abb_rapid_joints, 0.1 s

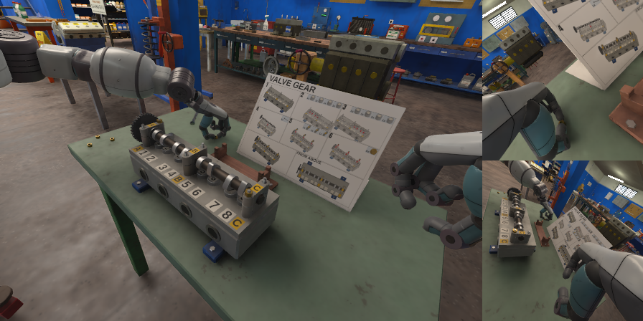R joints 143 80 -89 106 110 -72 -19, 666 -414 221, -1 0 -100, 70 72 -1, 10, tips 24 37 133, 26 80 135, 9 54 92. L joints 130 48 -103 93 70 -49 39, 886 218 3, 0 0 -100, -96 26 0, 0, tips 24 -42 132, 28 -71 135, 8 -54 80. Torso joints 291. Base. Camera 341 -347 448, 64 50 -58, 65 -76 6
T_ROB_R: MoveAbsJ [143.3,79.6,-89.4,105.9,110.1,-71.7,-18.5], vmax, fine, tool0;
T_ROB_R: g_MoveTo 9.9;
T_ROB_R: Set_thumb [23.9,36.6,133.0];
T_ROB_R: Set_index [26.0,79.8,134.9];
T_ROB_R: Set_middle [8.8,54.1,92.4];
T_ROB_L: MoveAbsJ [130.4,48.3,-103.0,92.8,70.1,-49.2,38.8], vmax, fine, tool0;
T_ROB_L: g_MoveTo 0.0;
T_ROB_L: Set_thumb [24.5,-42.3,132.2];
T_ROB_L: Set_index [27.8,-70.7,134.8];
T_ROB_L: Set_middle [8.4,-54.2,80.5];
Set_torso [290.8];
Set_base [0.0,0.0,0.0];

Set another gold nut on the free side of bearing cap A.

T_ROB_R: g_MoveTo 9.6;
T_ROB_R: Set_thumb [23.8,36.2,132.9];
T_ROB_R: Set_index [25.6,79.7,134.9];
T_ROB_R: Set_middle [8.8,54.1,92.5];
T_ROB_L: MoveAbsJ [131.5,48.8,-102.1,93.6,71.5,-50.8,37.5], vmax, fine, tool0;
T_ROB_L: Set_thumb [25.1,-46.6,130.5];
T_ROB_L: Set_index [28.5,-66.0,132.5];
T_ROB_L: Set_middle [8.4,-55.2,78.5];
Set_base [0.1,-0.1,0.0];
